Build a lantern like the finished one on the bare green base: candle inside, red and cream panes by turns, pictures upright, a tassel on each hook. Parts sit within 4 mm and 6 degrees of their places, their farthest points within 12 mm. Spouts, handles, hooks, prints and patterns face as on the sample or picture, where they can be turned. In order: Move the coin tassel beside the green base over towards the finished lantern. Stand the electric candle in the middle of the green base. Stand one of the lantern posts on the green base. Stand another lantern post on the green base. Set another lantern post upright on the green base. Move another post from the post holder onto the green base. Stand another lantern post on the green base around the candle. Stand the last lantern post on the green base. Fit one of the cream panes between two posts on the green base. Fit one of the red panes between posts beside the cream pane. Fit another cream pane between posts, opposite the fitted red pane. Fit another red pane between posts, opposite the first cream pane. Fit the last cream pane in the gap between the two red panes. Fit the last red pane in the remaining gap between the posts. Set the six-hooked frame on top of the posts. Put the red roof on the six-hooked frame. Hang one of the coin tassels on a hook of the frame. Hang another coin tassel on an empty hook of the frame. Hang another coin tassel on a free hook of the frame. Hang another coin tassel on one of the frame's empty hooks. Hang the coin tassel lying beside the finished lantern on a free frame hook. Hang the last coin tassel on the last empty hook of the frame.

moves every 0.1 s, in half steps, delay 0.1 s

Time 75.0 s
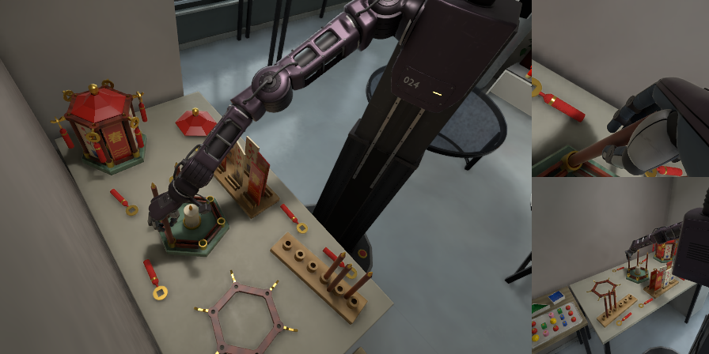C552 R454690355500600499409499459012t511527604i519552606m504551605r492535547l482535543e515611404

R504498502t501496500m501503500r500500503l500499504
R504498502t501496500r500500502
R506498501l501499503
R506488501r500500502
R506476501
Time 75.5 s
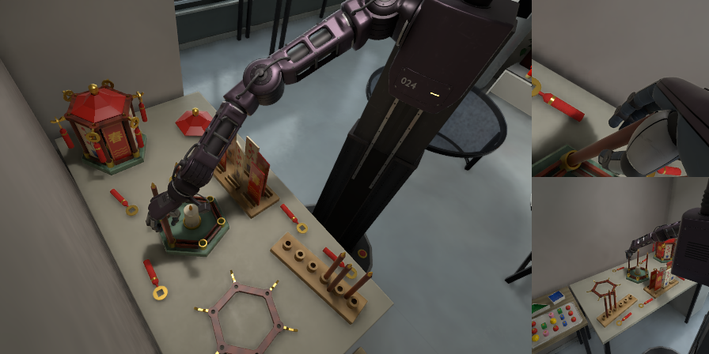C552 R454689355500600500409500459024t513521604i520557606m505558605r492534553l482533549e511609409

R501454502r500500502l500500501e470462527
R503440501
R504446502
R504462502
R503480501
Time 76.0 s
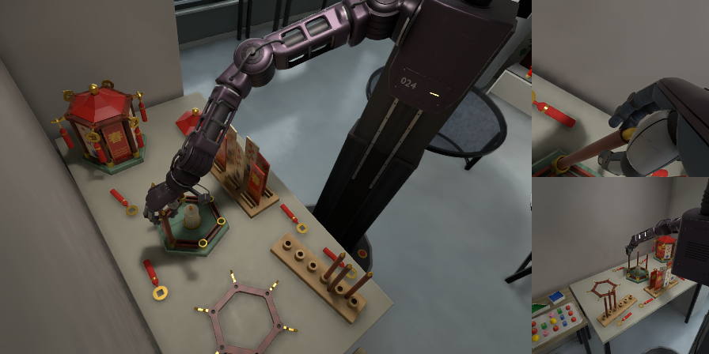C552 R454679355500600500409500459024t513521604i520557606m505558605r492534555l482533550e505601415

hold
hold
hold
R503484501
R504468499
R509438499
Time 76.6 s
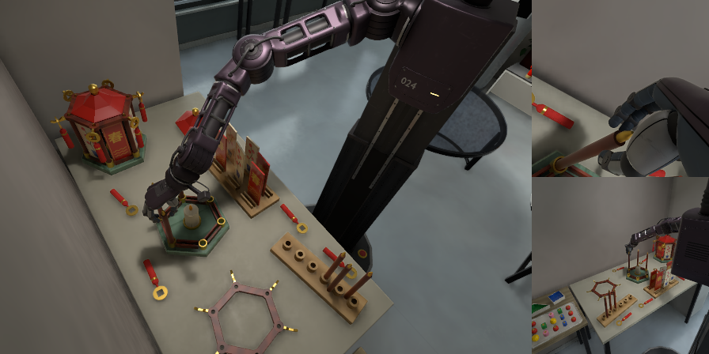C552 R454677355500600500409500459024t513521604i520557606m505558605r492534555l482533550e504599417

R521418498500498500500
R541410497497496499500
R565418490496492498500e481454537
R591442485498490497500
R609468480498488497500
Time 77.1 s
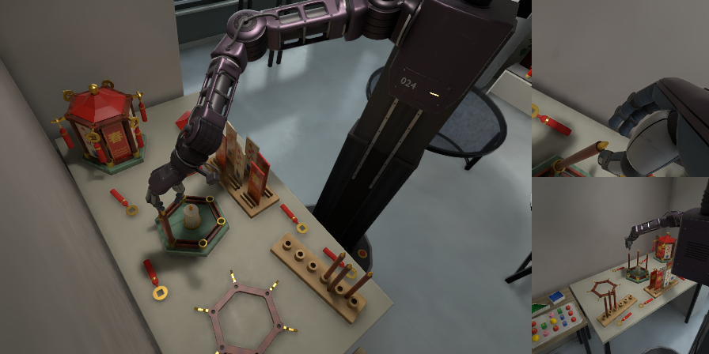C552 R459660354500600499409500458024t513521604i520557606m505558605r492534555l482533550e499589426

R618492478498488497500
R621506479496488498500
R621512479495488496500e504512485
R623512478497488495500
R623512478497486495500
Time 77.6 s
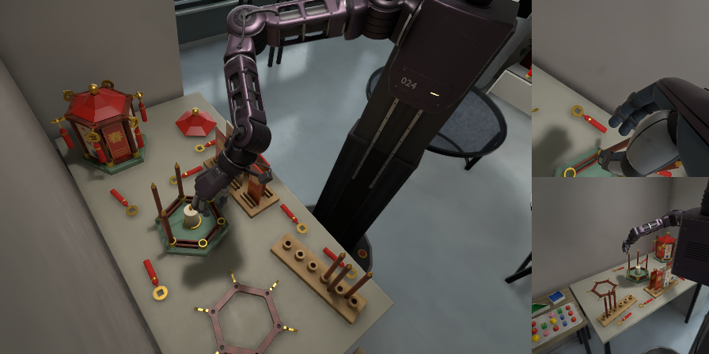C552 R488655349503600496414500448024t513521604i520557606m505558605r492534555l482533550e499589427

R621512479498486497500
R618512478496488498500
R620512477496488498500e518524452
R620512477495488496500
R618510478497488495500e525518440
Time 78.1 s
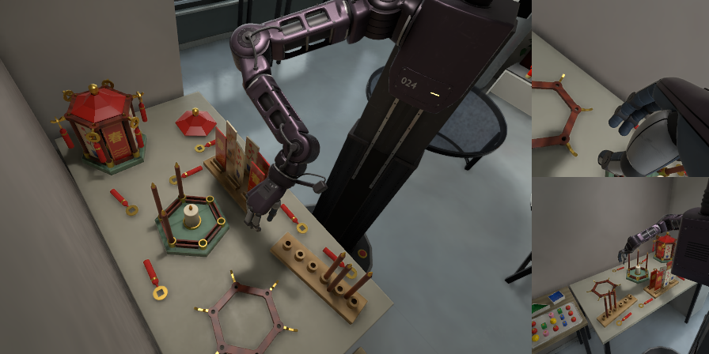C552 R518658343506600493421500439024t513521604i520557606m505558605r492534555l482533550e502595417

R621512479498486497500e529504425
R618510478496486498500e535486412
R618512478496488498500e543480406
R616512480498488497500e554474401
R612512480498488497500e562472403
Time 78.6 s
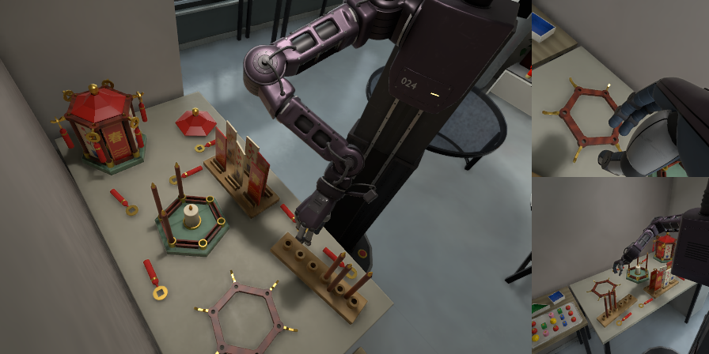C552 R547661337509599490428500431024t513521604i520557606m505558605r492534555l482533550e510595398

R601512482496490498500e566474412
R570518489497494499500e552482438
R537522494499496498500e534498468
R512516499e512502489
Re503502498
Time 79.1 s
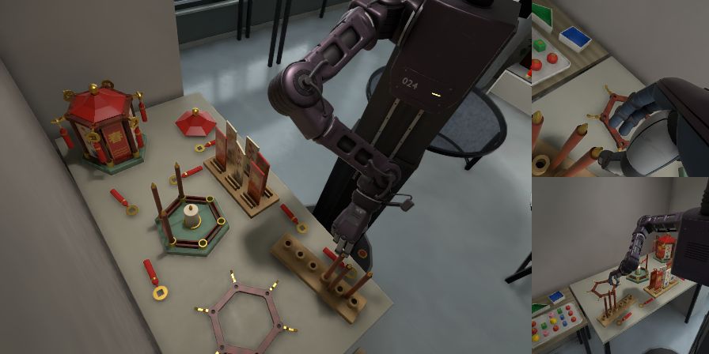C552 R568665333511599489433499426024t513521604i520557606m505558605r492534555l482533550e524591380

R501500502
hold
hold
hold
hold
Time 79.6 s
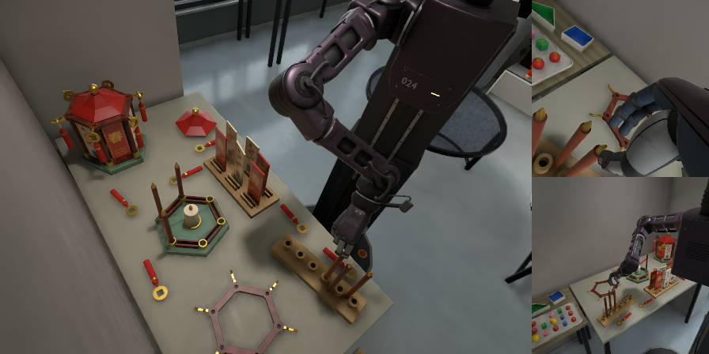C552 R568666333512599489433500426024t513521604i520557606m505558605r492534555l482533550e524591379

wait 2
R502512499
R502524499501500502500
R503538501
R503544501
R503542501
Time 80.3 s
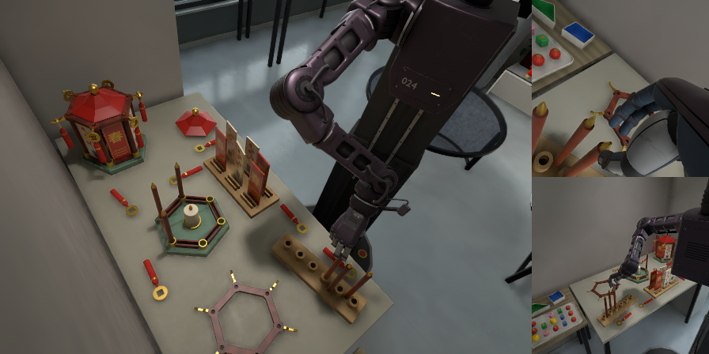C552 R568671333511599490433500426024t513521604i520557606m505558605r492534555l482533550e525594380

R501532502t500504500i500494500m500495500
R501518502
R503508501t500504500i500494500m500495500
Rt500503501i500494500m500495500
Rt500503501i500494500m500495500
